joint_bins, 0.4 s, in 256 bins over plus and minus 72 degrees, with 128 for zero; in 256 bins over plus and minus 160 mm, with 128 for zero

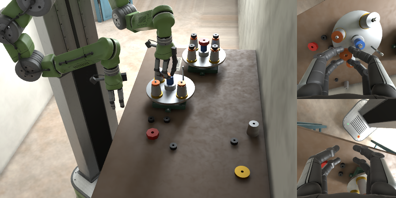R joints -41 -54 51 109 130 134 33, 229 -70 110, 0 0 -100, -74 67 0, 33, tips 19 -25 147, 18 24 146, -18 25 147, -18 -24 146. L joints -14 -51 71 94 117 151 49, 330 135 173, 1 0 -100, -13 99 -1, 9, tips 19 11 146, 18 -14 146, -18 -14 146, -18 10 146. Torso joints 836. Base. Camera 1071 -732 960, -55 55 -63, 75 65 -8

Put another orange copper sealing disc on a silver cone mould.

128 127 131 128 126 131 126 66 128 128 128 128 128 128 128 128 128 128 128 128 144 103 116 165 130 126 113 0 128 128 128 128 128 128 128 128 128 128 128 128 123 128 128 128
